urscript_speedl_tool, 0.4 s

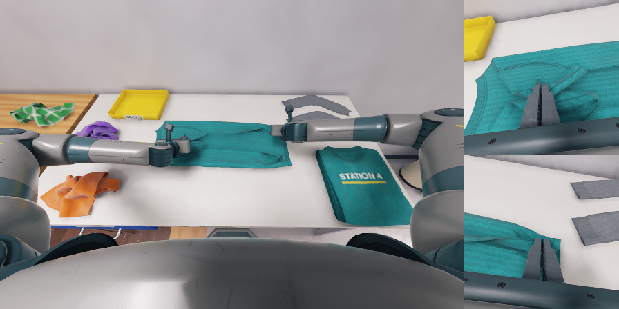R 233 606 543, 0 72 69, 100 0 0, 5. L -233 598 471, 1 64 77, 100 0 -1, 4. Base. Head 0 57. Camera 1436, 0 84 54, 100 0 0

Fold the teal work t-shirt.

speedl(in_tool([0.000, 0.000, 0.000, 0.01, 0.02, -0.01]), a=5) # right
rq_move(186) # right
speedl(in_tool([0.000, 0.002, 0.000, 0.00, 0.00, 0.00]), a=5) # left
rq_move(194) # left
set_base([0.000, 0.000, 0.000])
set_head([0.00, 0.00])
